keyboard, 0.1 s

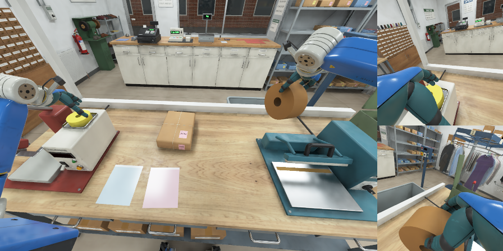R 414 256 506, -8 90 42, 98 0 20, 54, tips 16 12 125, 21 80 125, 4 81 126. L -449 332 473, 35 88 32, 66 1 -75, 96, tips 15 18 120, 21 -111 121, 4 -112 123. Base. Head 3 42. Camera 645, 0 67 74, 100 -1 0

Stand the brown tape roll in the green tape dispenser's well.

R> x15 B 0 -22 0.0
